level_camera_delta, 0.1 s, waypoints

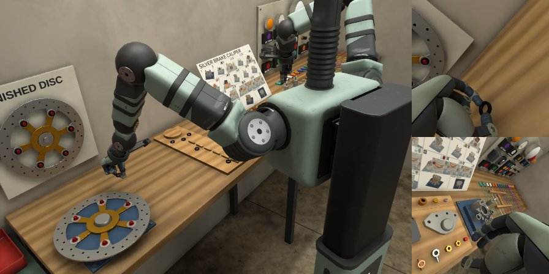R 283 439 1226, 0 100 0, 31 0 95, 23, tips 13 21 104, 20 58 105, 5 57 105, -9 34 55. L -343 606 851, 1 100 -1, 83 -1 -55, 6, tips 15 -27 90, 15 -53 91, 5 -38 53, -9 -36 47. Base. Camera 1511, -4 49 87, 100 8 0

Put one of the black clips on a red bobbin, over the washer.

R500500500499501501501t499498500i500501500m500501500r500500499 L476501414500490500494t501492496i501508496m500501501r500500500 B500500500
